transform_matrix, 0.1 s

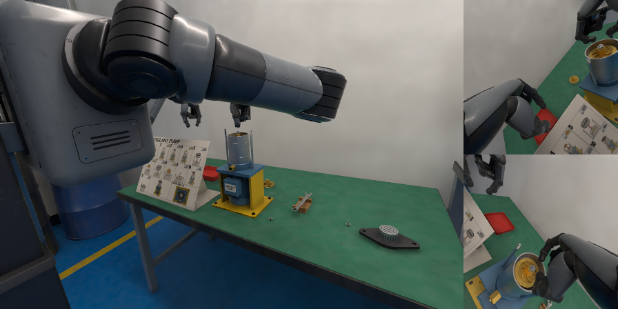R 573 5 328, 0 -1 -100, 91 41 -1, 8, tips 17 29 108, 25 64 109, 6 43 75, -13 40 67. L 553 254 340, 1 1 -100, -97 26 0, 12, tips 17 -27 124, 25 -66 125, 6 -44 75, -13 -40 66. Base. Camera -95 -498 456, 74 61 -27, 62 -78 -8
right matrix: -0.405 0.914 -0.004 0.573 0.914 0.405 -0.008 0.005 -0.005 -0.006 -1.000 0.328; gripper: 0.008; thumb: 0.017 0.029 0.108; index: 0.025 0.064 0.109; middle: 0.006 0.043 0.075; ring: -0.013 0.040 0.067
left matrix: -0.261 -0.965 0.005 0.553 -0.965 0.261 0.011 0.254 -0.012 -0.002 -1.000 0.340; gripper: 0.012; thumb: 0.017 -0.027 0.124; index: 0.025 -0.066 0.125; middle: 0.006 -0.044 0.075; ring: -0.013 -0.040 0.066
base: 0.000 0.000 0.000

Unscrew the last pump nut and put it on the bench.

right matrix: -0.413 0.911 -0.004 0.574 0.911 0.413 -0.008 0.007 -0.005 -0.006 -1.000 0.326; index: 0.025 0.064 0.108; middle: 0.006 0.044 0.074
left gripper: 0.011; thumb: 0.017 -0.027 0.123; middle: 0.006 -0.044 0.074
